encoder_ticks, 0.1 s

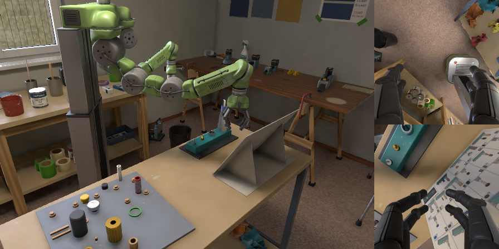R joints 11 40 29 47 111 158 107, 641 -302 211, 0 0 -100, 99 -12 0, 36, tips 19 -26 146, 18 26 146, -18 26 147, -18 -26 147. L joints 38 -39 90 67 105 165 157, 347 406 165, 0 -1 -100, 0 -100 1, 126, tips 18 74 147, 18 -74 147, -18 -74 147, -18 74 147. Torso joints 748. Base. Camera 362 -1396 751, 5 90 -44, 100 -4 2
2175,2507,2377,2585,3315,3846,3266,36,19,-26,146,18,26,146,-18,26,147,-18,-26,147,2478,1599,3077,2814,3242,3924,3835,126,18,74,147,18,-74,147,-18,-74,147,-18,74,147,748,0,0,2048

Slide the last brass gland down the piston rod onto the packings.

2182,2503,2380,2586,3318,3847,3260,36,19,-26,146,18,26,146,-18,26,147,-18,-26,147,2472,1583,3085,2825,3237,3927,3838,126,18,74,147,18,-74,147,-18,-74,147,-18,74,147,748,-9,-29,2048
